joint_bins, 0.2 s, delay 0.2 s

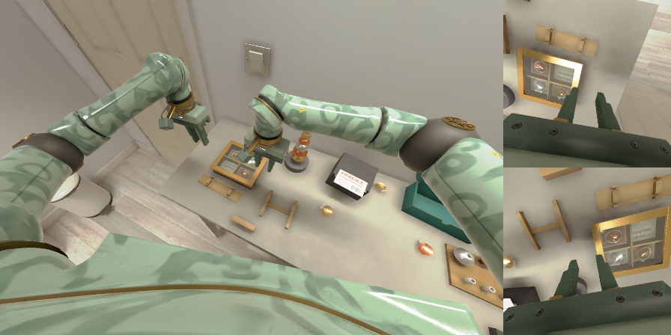R joints 81 8 -89 93 -139 110 67, 414 25 120, 1 0 -100, 30 95 0, 30. L joints 58 45 -50 101 119 -127 -107, 465 244 140, -4 -13 -99, 30 94 -14, 30. Torso joints 379. Base. Camera 121 12 552, 54 10 -84, 18 -98 0

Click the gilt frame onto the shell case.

128 129 128 130 128 129 129 71 128 128 128 128 128 128 128 70 128 128 128 128
